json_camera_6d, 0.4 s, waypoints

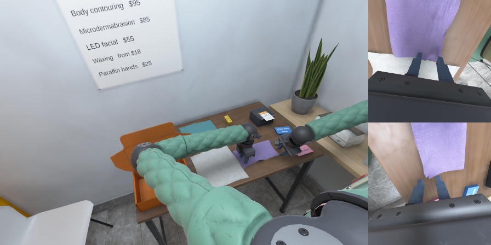R 545 162 982, 1 50 87, -29 -83 48, 28. L 335 204 981, 11 77 63, 26 59 -76, 35. Base. Camera 856, -12 -76 -64
{"right": {"position": [0.545, 0.162, 0.982], "rotation": [-0.957, 0.259, -0.134, -0.291, -0.828, 0.480], "gripper": 0.028}, "left": {"position": [0.335, 0.204, 0.981], "rotation": [0.958, -0.254, 0.135, 0.265, 0.591, -0.762], "gripper": 0.035}, "base": [0.000, 0.000, 0.000]}

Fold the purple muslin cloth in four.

{"right": {"position": [0.542, 0.122, 0.964], "rotation": [-0.956, 0.260, -0.135, -0.287, -0.737, 0.612], "gripper": 0.035}, "left": {"position": [0.331, 0.175, 0.959], "rotation": [0.921, -0.325, 0.215, 0.370, 0.555, -0.745], "gripper": 0.037}, "base": [0.000, 0.000, 0.000]}
